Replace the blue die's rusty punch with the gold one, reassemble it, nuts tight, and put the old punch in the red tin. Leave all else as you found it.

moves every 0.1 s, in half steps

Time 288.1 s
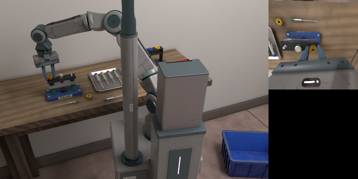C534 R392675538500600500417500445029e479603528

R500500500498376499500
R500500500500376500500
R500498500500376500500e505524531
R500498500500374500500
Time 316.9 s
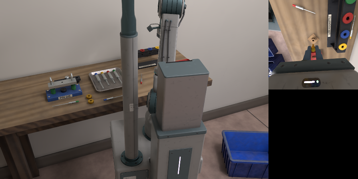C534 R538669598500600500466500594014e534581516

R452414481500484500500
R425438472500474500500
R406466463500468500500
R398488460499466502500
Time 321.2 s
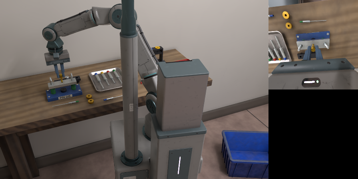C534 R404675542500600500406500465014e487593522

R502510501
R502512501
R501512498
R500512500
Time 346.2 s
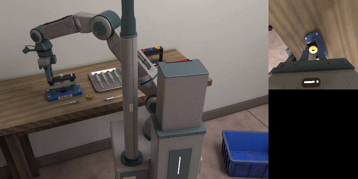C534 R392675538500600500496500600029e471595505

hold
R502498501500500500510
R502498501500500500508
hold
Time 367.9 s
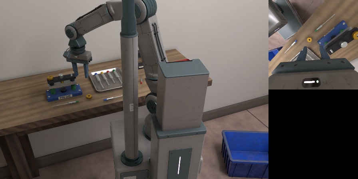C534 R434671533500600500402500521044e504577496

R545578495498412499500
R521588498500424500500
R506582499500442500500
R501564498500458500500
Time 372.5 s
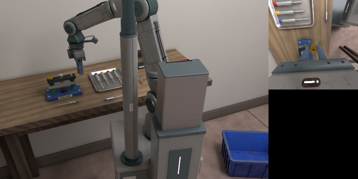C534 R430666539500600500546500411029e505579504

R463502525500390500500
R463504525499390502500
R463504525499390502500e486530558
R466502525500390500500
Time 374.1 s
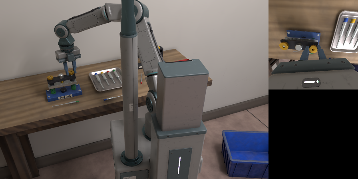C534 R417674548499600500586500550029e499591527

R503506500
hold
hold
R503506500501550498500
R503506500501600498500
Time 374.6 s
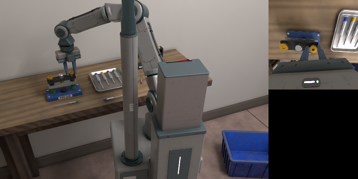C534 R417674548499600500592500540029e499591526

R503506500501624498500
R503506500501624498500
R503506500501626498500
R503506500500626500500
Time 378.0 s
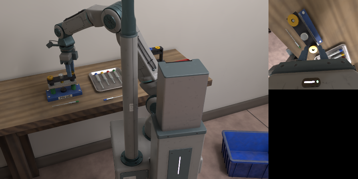C534 R416675547499600500508500600037e483585498

R503500500500410500500
R503500502500382500500
R502500501498376499500
R500500500498376499500
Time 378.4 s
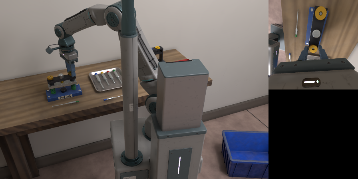C534 R417675547500600500432500573037e485585501

R500500500500376500500
R500500500500376500500
R500498500498376499500
R500500500498376499500
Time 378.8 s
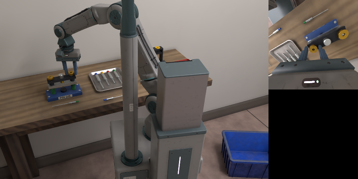C534 R417674547500600500400500494037e487585505

R502500501497376500500
R503500500499376502500
R500500500499376502500
R500500500500376500500
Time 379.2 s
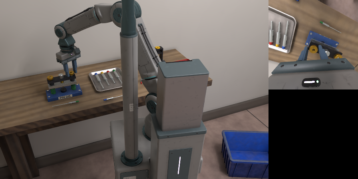C534 R417675547500600500442500419037e490585509

R500500500498376499500
R500500500498374499500
R500500500500374500500
R502500501500376500500
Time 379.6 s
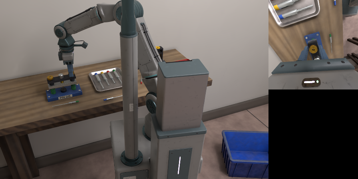C534 R417675547500600500527500404037e492587514

R503500500500376500500
R500500500497376500500
R500500500497376500500
R500500500500376500500
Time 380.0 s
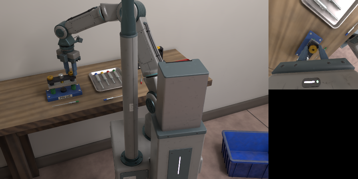C534 R417675548500600500592500460037e495588519

R500498500500376500500
R500500500500376500500
R502500501497378500500
R501500498500416500500
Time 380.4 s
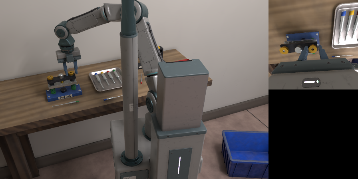C534 R417674547500600500590500544037e498591525

R500500500500464500463
R500500500500492500500
hold
hold
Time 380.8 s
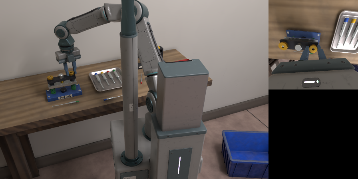C534 R417674547500600500586500551029e499591527

R502500501500504500500
R502500501500542500500
R502500501500590500500
R502500501500618500500
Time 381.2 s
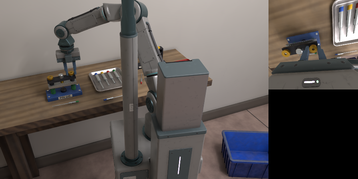C534 R417674547500600500599500513029e498590524

R503500502501624498500
R503500502501626498500
R503500502501628498500
R503500502501628498500
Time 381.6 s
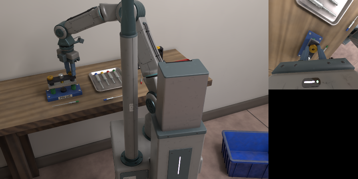C534 R416675547500600499573500432029e495588518

R504500501501626498500
R504500501501626498500
R504500501501626498500
R504500501501626498500
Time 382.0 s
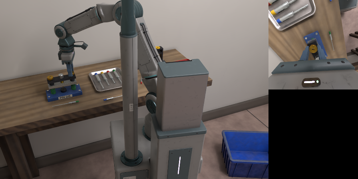C534 R416675547499600500493500400029e492586513

R504500501501626498500
R504500501501628498500
R504500501500628497500
R504500501500626497500
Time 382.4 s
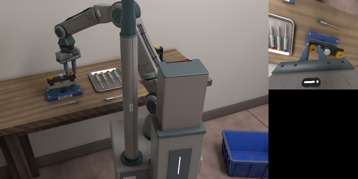C534 R416675547499600499418499443029e490585509

R503500500501626498500
R503500500501626498500
R503500500501626498500
R503500500501626498500
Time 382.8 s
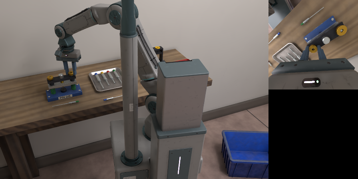C534 R416675547499600500404499528029e487585504

R503500500500626497500
R503498500500626497500
R503498500501626498500
R501498498501624498500
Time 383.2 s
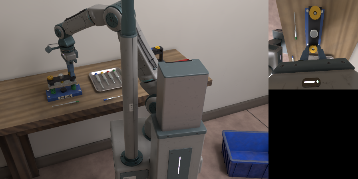C534 R416675547499600500462500593029e485585500

R500498500501620498500
R500498500500584500500
R500498500500538500500
hold
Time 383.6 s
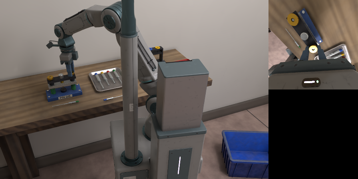C534 R416675547500600500510500599029e482585498

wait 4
R500496500
hold
hold
R500496500500500500510
R500496500500500500508
hold
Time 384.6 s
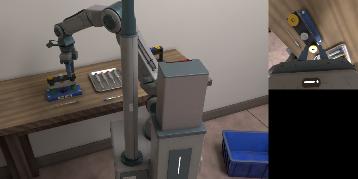C534 R416674547500600500510500599037e483585498

hold
R502502501500482500500
R503500500500436500500
R501500498500396500500
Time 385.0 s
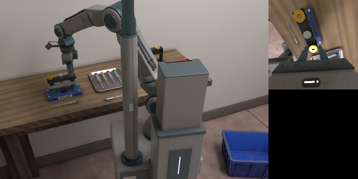C534 R417674547500600500481500598037e483585499

R500500500500378500500
R500500500498376499500
R502500501498376499500
R502500501497376500500
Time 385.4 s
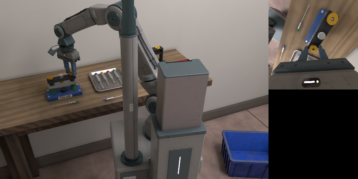C534 R417674547500600500412500547037e486585502

R500500500497376500500
R500500500500376500500
R500500500500374500500
R502500501498374499500
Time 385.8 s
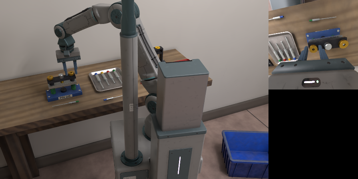C534 R417674547500600500408500461037e488585506

R502500501498376499500
R500500500499376502500
R501500498499376502500
R500500500498376499500
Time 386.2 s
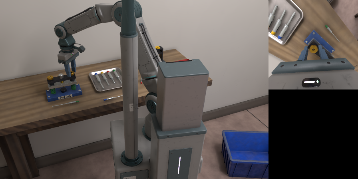C534 R417674547500600500472500404037e491586511

R500500500498376499500
R500500500500376500500
R503500500500376500500
R500500500500376500500
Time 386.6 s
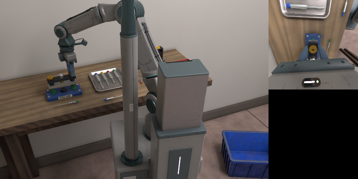C534 R417674547500600500557500418037e493587515

R500500500497376500500
R500500500497376500500
R500500500500376500500
R500500500500374500500
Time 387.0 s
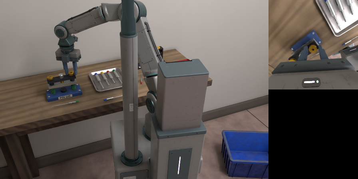C534 R417674547500600500600500492037e496589521

R501500498500374500500
R502500501499394502500
R500500500500440500500
R500500500500480500463
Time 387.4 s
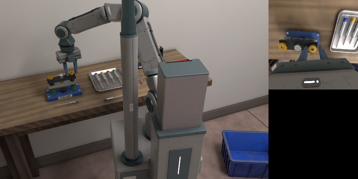C534 R417674548500600501586500551037e499591526

hold
hold
hold
R502498501500520500500
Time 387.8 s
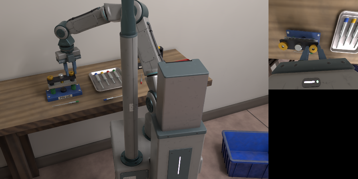C534 R417675547500600500586500550029e499591526

R502498501500566500500
R502500501500606500500
R502500501500624500500
R503500502501626498500
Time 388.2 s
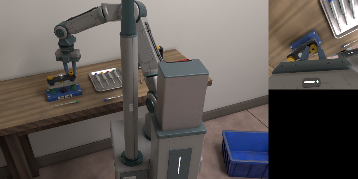C534 R416675547500600500598500480029e496589522

R503500502501626498500
R503500502501626498500
R504498501501626498500
R504498501501624498500
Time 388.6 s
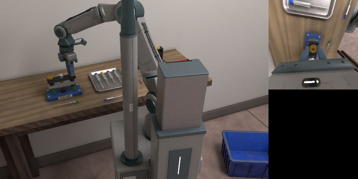C534 R416675547499600500546500411029e494587516

R504498501501624498500
R504498501501626498500
R504498501501626498500
R504498501501626498500
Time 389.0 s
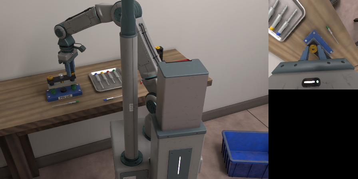C534 R416675547499600500460499408029e491586511

R504498501501626498500
R504498501501626498500
R503498500501626498500
R503498500500626497500
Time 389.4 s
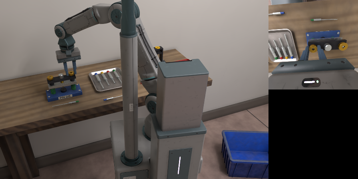C534 R416675548499600500404499474029e489585507

R503498500500626497500
R503498500501624498500
R503498500501624498500
R503498500501624498500
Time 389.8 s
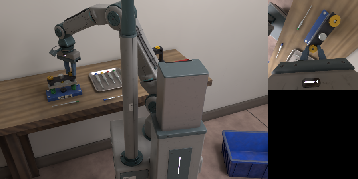C534 R416675547499600500419499558029e486585503

R501498498501624498500
R501498498501624498500
R500498500501626498500
R500498500500608500500
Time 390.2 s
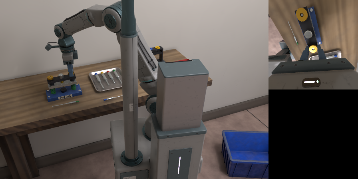C534 R417675547500600500494500600029e483585499

R500498500500560500500
R500498500500520500500
hold
hold
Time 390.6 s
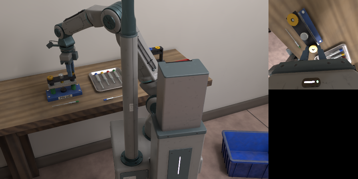C534 R417675547500600500510500599029e482585498

R500498500500500500510
R500498500500500500508
hold
hold
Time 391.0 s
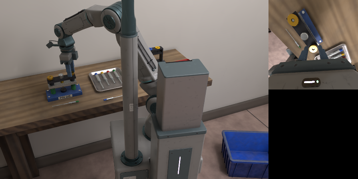C534 R416675547500600500510500599037e482585498

R502500501500480500500
R502500501500436500500
R500500500500396500500
R500500500500378500500
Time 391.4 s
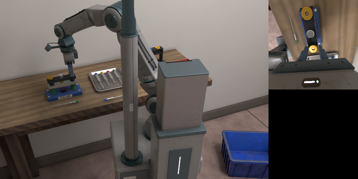C534 R416675547500600500460500592037e484585499

R501500498498376499500
R501500498498376499500
R500500500497376500500
R500500500497374500500
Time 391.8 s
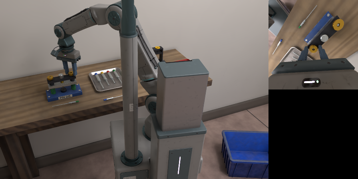C534 R417675547500600500404500527037e486585503

R502500501500374500500
R500500500500376500500
R500500500497376500500
R502500501498376499500
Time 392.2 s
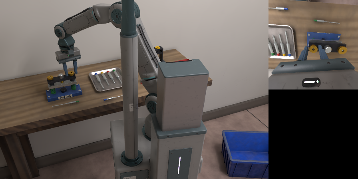C534 R417675547500600500419500442037e489585508

R502500501500376500500
R501500498500376500500
R500500500498376499500
R500500500498376499500
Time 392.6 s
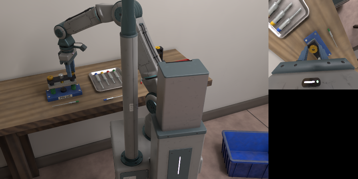C534 R417675547500600500494500400037e491586512

R500500500497376500500
R502500501497376500500
R502500501500376500500
R500500500500376500500
